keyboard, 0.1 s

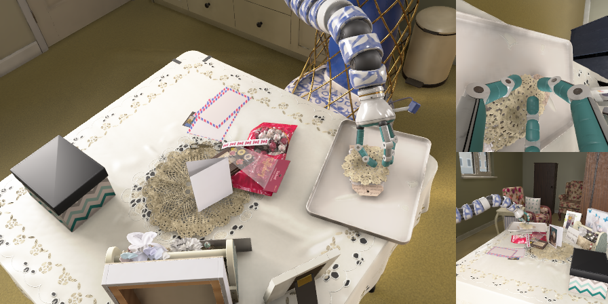R 306 812 681, 12 71 -70, -79 -35 -50, 25, tips 0 -25 148, 15 8 146, -17 11 147. Camera 870, -7 74 67, 100 9 0

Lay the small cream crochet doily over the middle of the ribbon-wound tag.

> r6 w1 z47 thumb 0 -2 0 middle -3 1 0
